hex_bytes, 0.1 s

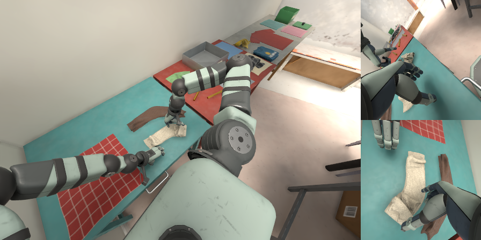R -29 611 342, 42 91 -6, -90 42 13, 60, tips 12 -11 103, 13 87 105, 5 36 63, -8 34 55. L -119 639 158, -2 100 0, -69 -1 -72, 59, tips 13 -4 104, 17 -75 105, 3 -75 105, -10 -75 102. Base. Head -52 58. Camera 1491, 0 85 53, 100 0 0

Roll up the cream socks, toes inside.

8017ED80A7CD7D774D66C8068338078057E4807800800800800800800800800800800800800458800800800800800800800800800800800800800800800800800
